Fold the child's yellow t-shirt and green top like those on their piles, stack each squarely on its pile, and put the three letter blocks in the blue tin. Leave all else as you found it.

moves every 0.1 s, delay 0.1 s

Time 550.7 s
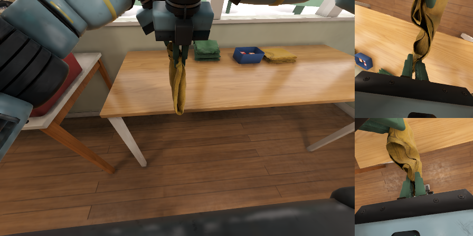C549 R501539334497596527600501509007e575501295 L499539360537592512408538492008e442518292 E495550

hold
hold
hold
hold
hold
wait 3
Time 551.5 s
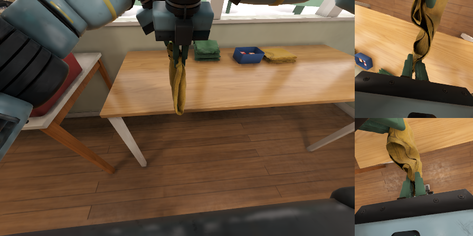C549 R501539334497596527600501509007e575501295 L499539360537592512408538492008e442518292 E495550

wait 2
B501499500
B502497500
B502495500
B503494500
R500500500 B503492500
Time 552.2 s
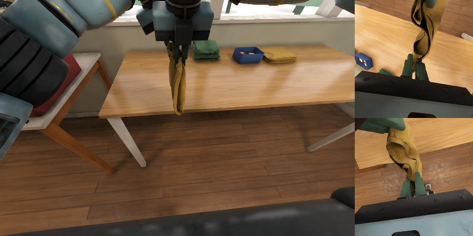C549 R501539334497596527600501509007e575501296 L499539360537592512408538492008e442518292 E495550

B504491500
B505489500
B506488500
B506486500
B507484499
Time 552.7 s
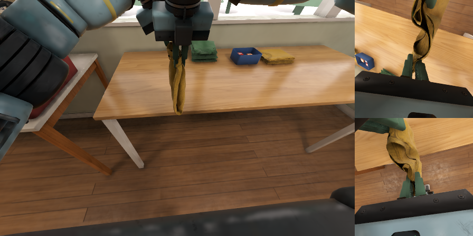C549 R501539334497596527600501509007e575501295 L499539360537592512408538492008e442518292 E495550

B508483499
B508482500
B509480500
B509479500
B510478500
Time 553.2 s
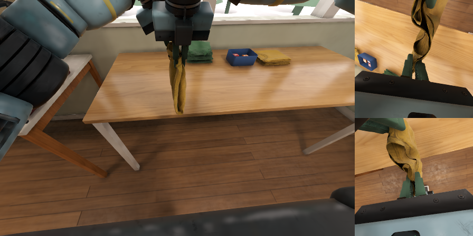C549 R501539334497596527600501509007e575501296 L499539360537592512408538492008e442518292 E495550

B511476500
B512475500
B512473499
B512472499
B513471500
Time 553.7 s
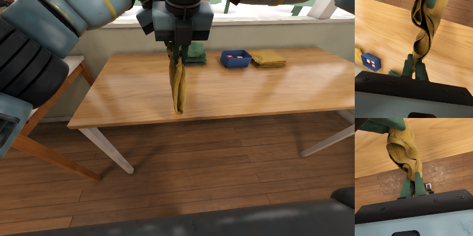C549 R501539334497596527600501509007e575501295 L499539360537592512408538492008e442518292 E495550

B513471500
B514470500
B514468500
B515467499
B515466499
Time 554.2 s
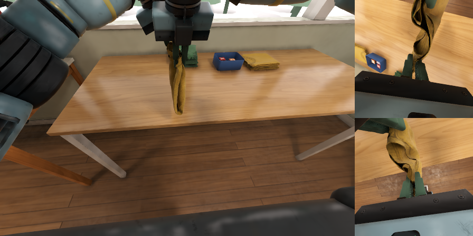C549 R501539334497596527600501509007e575501296 L499539360537592512408538492008e442518292 E495550

B516465500
B516464500
B516464499
B517463499
B517462500
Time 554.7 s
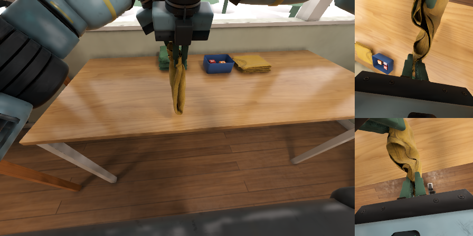C549 R501539334497596527600501509007e575501296 L499539360537592512408538492008e442518292 E495550

B517462500
B517461500
B518461499
B518461499
B518460500
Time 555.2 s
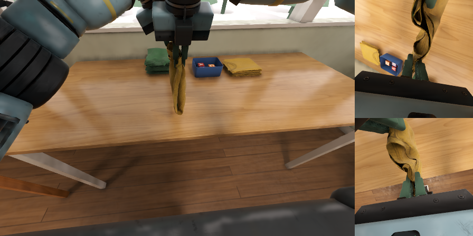C549 R501539334497596527600501509007e575501295 L499539360537592512408538492008e442518292 E495550

B518460500
B518460499
B518459499
B518459500
B519459500
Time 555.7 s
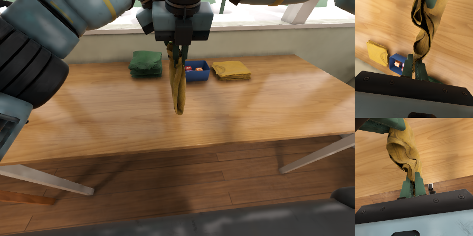C549 R501539334497596527600501509007e575501296 L499539360537592512408538492008e442518292 E495550

B519459499
B518460499
B518460500
B518460500
B518460500
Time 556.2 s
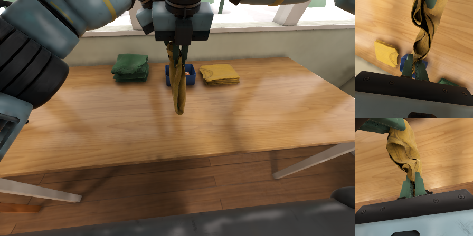C549 R501539334497596527600501509007e575501296 L499539360537592512408538492008e442518292 E495550

B518460499
B518461499
B517462500
B517462500
B517462499
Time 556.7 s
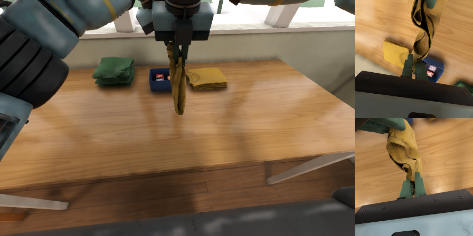C549 R501539334497596527600501509007e575501296 L499539360537592512408538492008e442518292 E495550

B517463499
B516464500
B516465500
B516465500
B515466499
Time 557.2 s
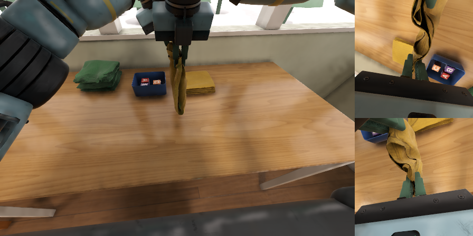C549 R501539334497596527600501509007e575501296 L499539360537592512408538492008e442518292 E495550

B514467499
B514469500
B514470500
B513471500
B513471500
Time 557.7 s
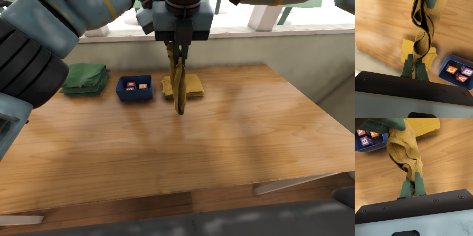C549 R501539334497596527600501509007e575501295 L499539360537592512408538492008e442518292 E495550

B513472500
B512474499
B511475499
B510476500
B510478500
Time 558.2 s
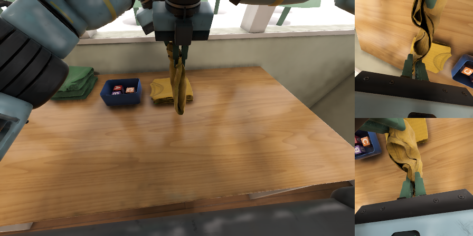C549 R501539334497596527600501509007e574501295 L499539360537592512408538492008e441518292 E495550

B509480500
B509481500
B508482500
B508483499
B507485499
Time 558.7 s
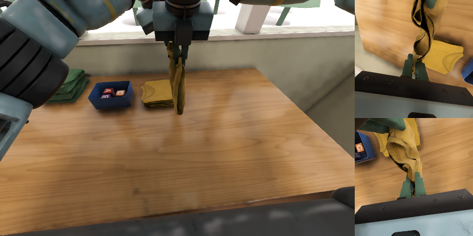C549 R501539334497596527600501509007e575501296 L499539360537592512408538492008e442518292 E495550

B506486500
B505488500
B505490500
B504491500
B503492500
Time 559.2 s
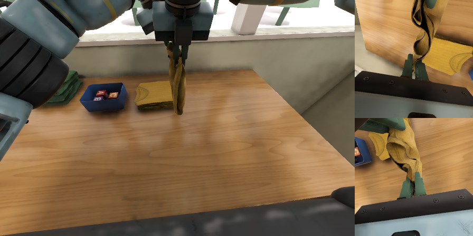C549 R501539334497596527600501509007e575501295 L499539360537592512408538492008e442518292 E495550

B502494500
B502496500
hold
B502499500
B510499500
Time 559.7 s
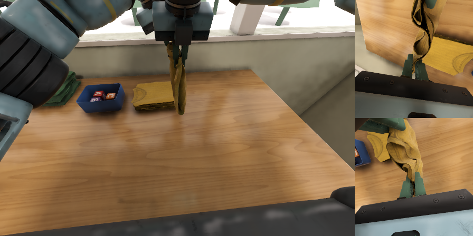C549 R501539334497596527600501509007e575501296 L499539360537592512408538492008e442518292 E495550

B524499500
B539498500
B548498500
B548498500
B539498499
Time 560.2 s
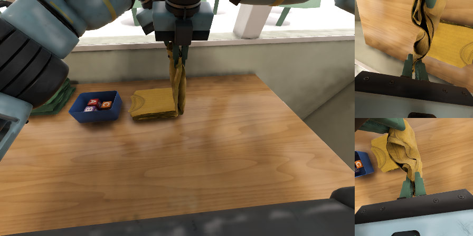C550 R501540334497596527600501509007e575501295 L498540360537592512408538492008e442518291 E495550

L500498497500501500500 B524499500
hold
hold
hold
hold
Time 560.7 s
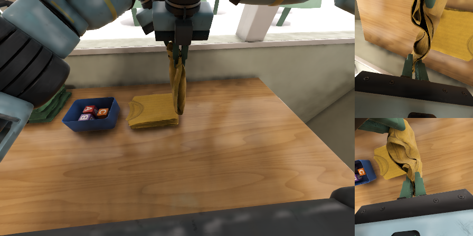C549 R501539334497596527600501509007e575501296 L499539360537592512408538493008e442518293 E495550

hold
L500501501
hold
hold
hold
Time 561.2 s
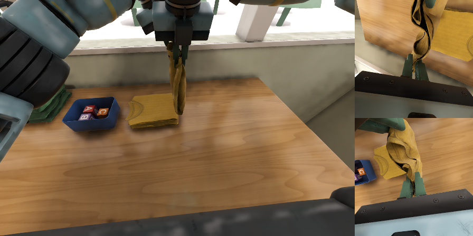C549 R501539334497596527600501509007e575501296 L499539360537592511408538492008e442518292 E495550

hold
hold
hold
Re500504502
Re499510505
Re499514507
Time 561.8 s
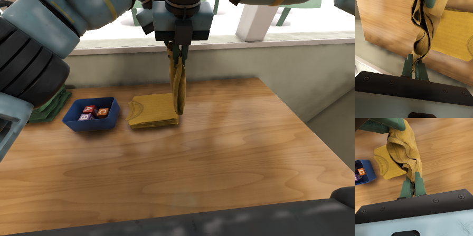C549 R501539334497596527600501509007e575503297 L499539360537592511408538492008e442518292 E495550

R500503502500500500500 L500502502
R499508506500498500500 L498508506500498500500
R499513509500497500500 L497513509500497501500
R498515509500498500500 L496514509500497501500
R497514508501498500500 L495514507500497500500
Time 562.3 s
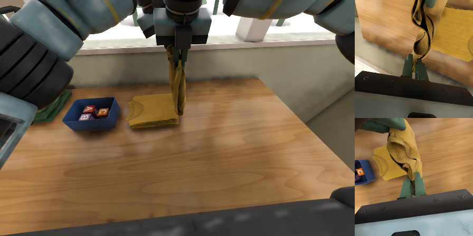C549 R500544337496596527599501512007e575508299 L498543363536592512408537490008e444520293 E495550

R495514505 L493514505
R494515503500499499500e495504502 L491514503500499500500
R492515501501500497500e490500501 L490514501501499499500
R489514499501500496500 L488515499501500498500
R485514497501500494500 L484515497500500496500
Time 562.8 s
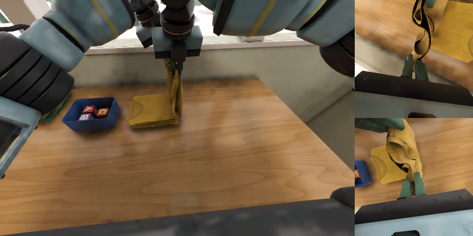C549 R497551339499596528599497514007e570510300 L493551365537592514409538487008e435527294 E495550

R483515497501500492500 L483516497500500495500
R482515497501500492500 L483515497501500495500
R482514497501500493500 L483514497501500496500
R484514497501500493500 L484513497500500496500
R485514498501500494500 L485514497500500497500
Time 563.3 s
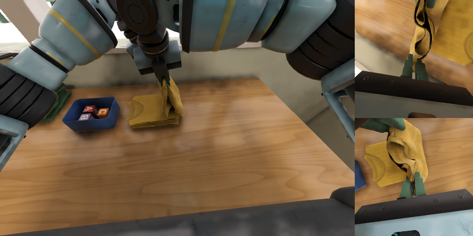C549 R488559337512595529598484514007e555512301 L484559363544589515412546488008e420537293 E495550

R485513498501500495500 L485514498500501497500
R485512498501501495500 L485513498500501497500e482511494
R485512497501501494500 L485512497500500497500e481510493
R485512497501500495500 L484512497500500497500e482510493
R485512498501499495500 L485511498500500497500
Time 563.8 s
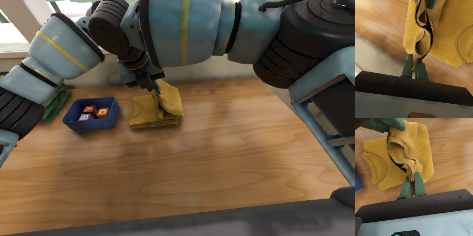C549 R479567336522593531595473513007e542516299 L476567362549586515415551488008e410543290 E495550

R488509499501500496500 L488509498
R493505499 L493505499
L498501500501500500500
hold
hold
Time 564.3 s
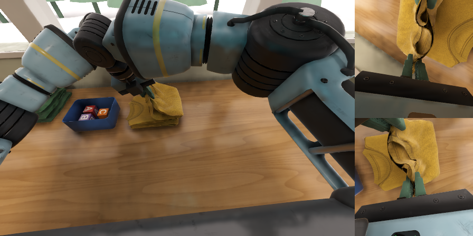C549 R475570335526591532594469513007e536517298 L472570361551585516416553488008e407546288 E495550

hold
hold
R500500499
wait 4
R501500500 L501500500
R503500500 L503500500 B500502500
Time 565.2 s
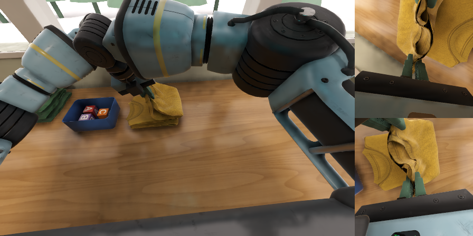C549 R475570335525591532594469513007e536517298 L472570361551585516416553488008e407546288 E495550

R505500500 L505500500 B500504500
R506500501 L506500500 B500506501
R507500501 L508500501 B500508501
R510500501 L510500501 B500509501
R511499501 L511500501 B500510500
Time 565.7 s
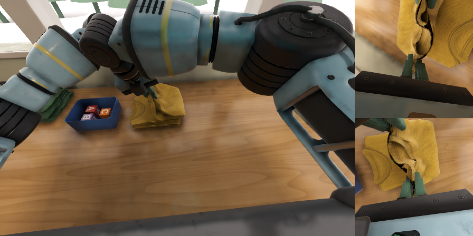C549 R479570335525591532594469513007e540517299 L475570362551585516416553488008e409546289 E495550

R513499501e512495502 L513500501 B500512501
R514500501e513495502 L514500501 B500513501
R514500501 L514500501 B500514501
R516500501 L516499502 B500515501
R517500501 L517500502500501500500 B500515501
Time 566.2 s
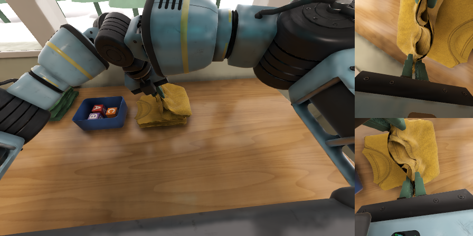C549 R486570336525591532594469513007e548515301 L483570362551585516416553488008e414545291 E495550

R517500501499501499500 L517500501 B501516501
R517500501 L517500501 B501516501
R516501501500501500500 L517500502 B500516502
R517500501 L517500501 B500516502
R517499501 L517499500 B500516501
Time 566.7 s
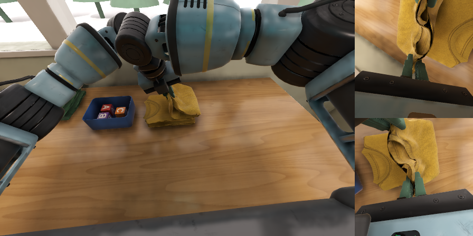C549 R495570336526591531594469512007e557515302 L492570363551585515416553489008e422544293 E495550

R516500501e515497500 L516500501 B500515501
R515501501e514495499 L515501502 B500514501
R515500501 L515500501 B500513501
R514499501 L513500501 B500512501
R512500500 L512500501 B500511501
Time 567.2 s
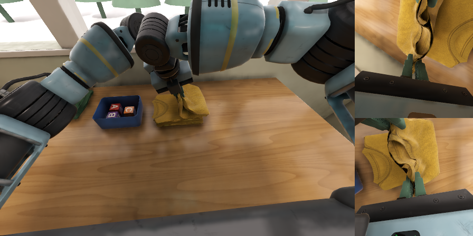C549 R503570337526591531594469512007e564514302 L500570363551585515416553489008e429543294 E495550

R510500500 L510500501 B500509501
R508500501 L509500500500501500500 B500508500
R507500501 L507500500 B501506500
R505500500 L505499500 B501505500
R503500500 L503500501
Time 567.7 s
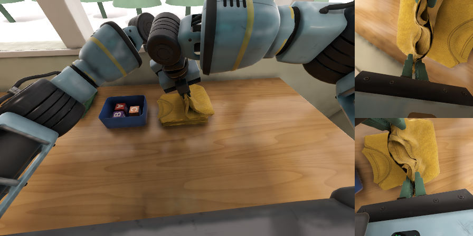C549 R509570337526591531594469512007e570514302 L505570364551585515416553490008e434542295 E495550

hold
L501500500
hold
hold
hold
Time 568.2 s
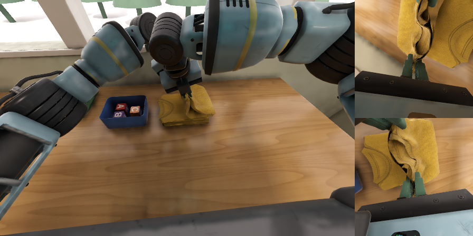C549 R509570337526591531594469512007e570514301 L506570364551585515416553490008e434542295 E495550

hold
hold
R494504499500500497500 L494504499500500499500
R489509499501500495500 L489508498500500497500
R486511499501500494500 L486510498501500496500
R487510498501500494500 L486510498501500496500
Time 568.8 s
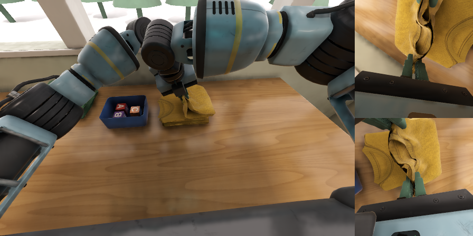C549 R505573337531590532592464512007e564515302 L502573363554583515417555490008e429546294 E495550

R488509498501500495500 L488509498500500497500
R489509498501500495500 L489509497500500497500
R489509499500500495500 L489510498500500497500
R489509499500500495500 L489510499500500497500
R490509498501500496500 L490509498501500497500
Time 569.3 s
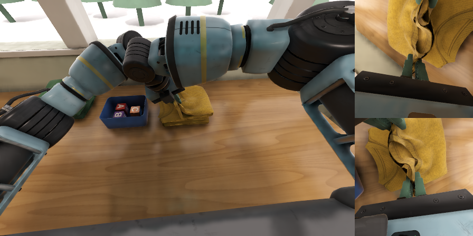C549 R499578336540586532589455511007e552518302 L496578362558580516421560490008e421553292 E495550

R490509498501500496500 L490508498501500497500
R491508499501500496500 L490508498500501497500
R491508499501500496500 L490508499500500497500
R491508498501500496500 L492508499500500497500
R492507498500500496500 L492508499500500498500
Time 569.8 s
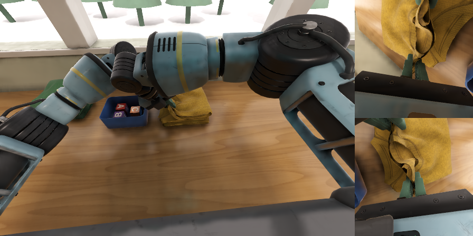C549 R494583335546582534585448510007e543522301 L490583361563576516424565491008e415558289 E495550

R495504499 L495505499
hold
hold
hold
hold
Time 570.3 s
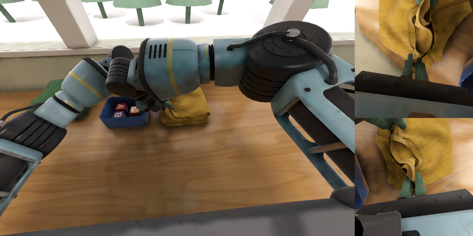C549 R492584335547582534584447511007e541523301 L489584361563576516425565491008e414559289 E495550

R499503499 L499502500
R498506499 L498505499500500501500
R497508498e496502499 L497507499500500502500
R497508497e496502499 L496507499500500502500
R497507497e496502499 L496507499500500502500
R497506497 L497506499500500502500
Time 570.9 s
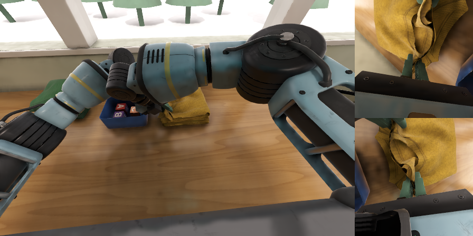C549 R491587334547581534584447511007e539524300 L488586361561577516423563491008e413560288 E495550

L499503500
R500503499500501501500
L500501500
hold
R499502500
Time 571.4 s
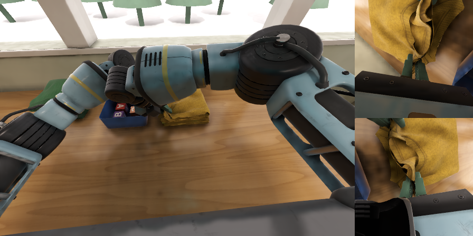C549 R491587333548581534584447510008e539524300 L487588361560578516422562491008e413560288 E495550

hold
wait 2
R500501499499500501509 L500499500
R500499499499500501510 L501498500500500501506
R500499500499500501504
R501498501500500501503 L501499500499500501508
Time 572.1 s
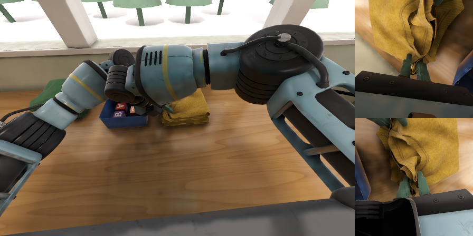C549 R491587333547582533584447511014e539524300 L488587360560578516422562491014e413560288 E495550

R501498500 L500499501
R500498500500500500500 L500499501500500500500
hold
R498500499 L499500499
R498500499 L498500499
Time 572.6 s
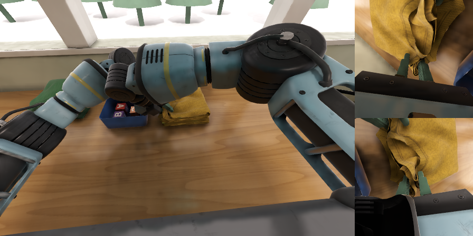C549 R491586333547582533584448510021e539523300 L487587361559579516422561490021e413559288 E495550

R497500500 L496500500
R496500500500500501500 L495500500e496496499
R494500499 L495500499
R493500499500500501500 L494499499
R493501499499500502500 L493500499
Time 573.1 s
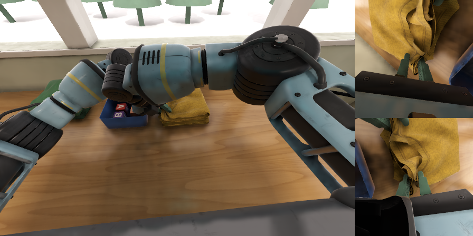C549 R488587333546582533585448510021e537524300 L485587360559579516422561490021e411559288 E495550

R493500500 L493499500
R494500500500500502500 L494499499
R493500499 L494499499
R493500499500500502500 L493499499
R493499499500500502500 L493499499
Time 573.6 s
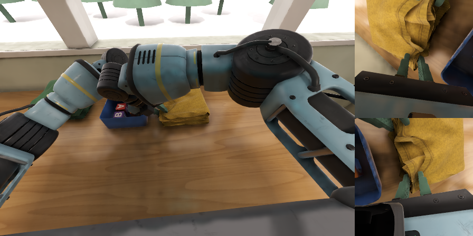C549 R484587332543584532587452511021e535525299 L481587360559579516422561490021e409559287 E495550

R494499500500500502500 L493499499500500501500
R494499499500500502500 L494499499
R494499499499500503500 L494498500500500501500
R495497499499500503500 L495496500500500501500
R496495500500500503500 L496494499500500502500
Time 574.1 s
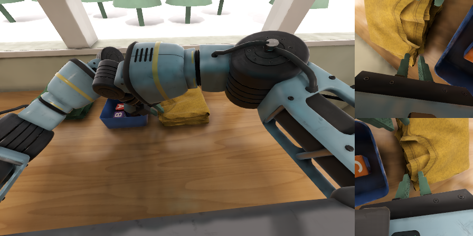C549 R481586332539586532589456511021e535525299 L478586360558580516421560490021e407558286 E495550

R496491500500500504500 L496491499
R497488499500500504503 L496489500499500501503
R497486499500500504500 L497486500499500502500
R497485500499500504500 L498484499
R497482500499500504500 L498482499500500502500
